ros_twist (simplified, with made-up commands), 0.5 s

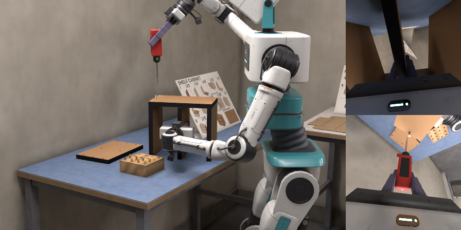R 517 -157 462, 67 14 -73, -19 98 2, 42. L 383 -146 125, -17 -99 2, 99 -17 0, 18. Base. Camera 299 1928 605, 6 -98 -21, -100 -6 0

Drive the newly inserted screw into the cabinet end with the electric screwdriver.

right_twist: {linear: {x: 0.000, y: 0.023, z: -0.020}, angular: {x: -0.02, y: -0.07, z: 0.14}}
right_gripper: {position: 0.032}
left_twist: {linear: {x: 0.000, y: 0.000, z: 0.000}, angular: {x: 0.00, y: 0.00, z: 0.00}}
left_gripper: {position: 0.000}
cmd_vel: {linear: {x: 0.000, y: 0.000}, angular: {z: 0.000}}
